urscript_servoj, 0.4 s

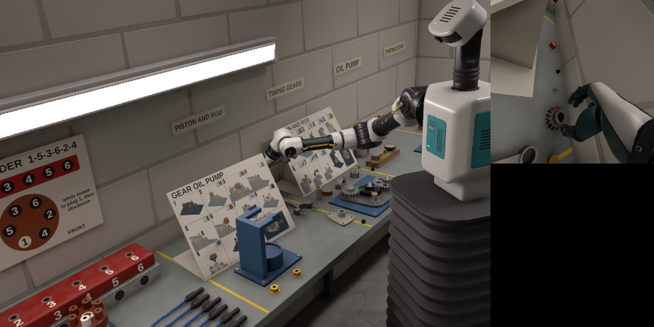R joints 4 56 87 45 -51 -2, 466 -587 905, 5 -21 -98, 100 -2 5, 44, tips 16 17 125, 24 76 125, 7 77 126, -10 40 66, -21 39 60. Torso joints 390. Base. Camera 807 1069 1695, -16 -91 -38, -97 21 -9
servoj([0.0658, 0.9703, 1.5099, 0.7775, -0.8828, -0.0312])
rq_move(137)
set_thumb([0.016, 0.017, 0.125])
set_index([0.024, 0.076, 0.125])
set_middle([0.007, 0.077, 0.126])
set_ring([-0.010, 0.040, 0.066])
set_little([-0.021, 0.039, 0.060])
set_torso([0.390])
set_base([0.000, 0.000, 0.0000])

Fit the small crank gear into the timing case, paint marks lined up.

servoj([0.1108, 0.9176, 1.4218, 0.7757, -0.8604, -0.1160])
set_thumb([0.016, 0.016, 0.125])
